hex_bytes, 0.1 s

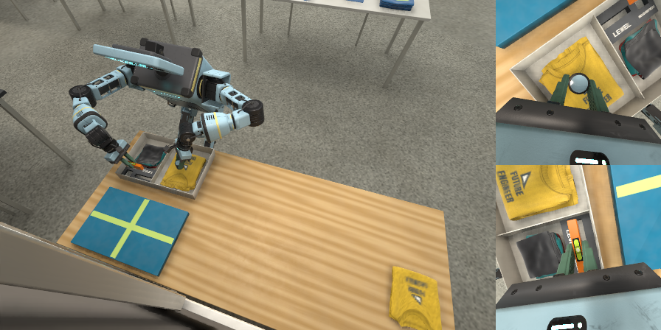R -593 1010 661, 37 92 -12, -32 1 -95, 15. L -359 1011 662, -37 91 -17, -43 0 90, 35. Base. Camera 1136, -2 84 54, 100 2 0

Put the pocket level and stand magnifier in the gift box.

80380D83A800800800E9E800800800800800800BC5800800800
